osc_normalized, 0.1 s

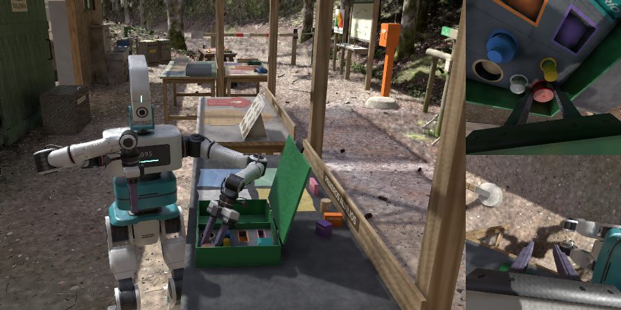R 397 -90 197, 0 -1 -100, -100 0 0, 51. L 545 158 54, 16 -44 -88, 94 34 0, 56. Base. Camera 1885 -218 903, -89 31 -33, 33 94 1

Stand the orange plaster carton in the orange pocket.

[0.000, 0.000, 0.000, 0.000, 0.000, 0.000, 0.20, -0.005, 0.014, 0.069, 0.000, 0.000, 0.000, -0.05, 0.000, 0.000, 0.000]
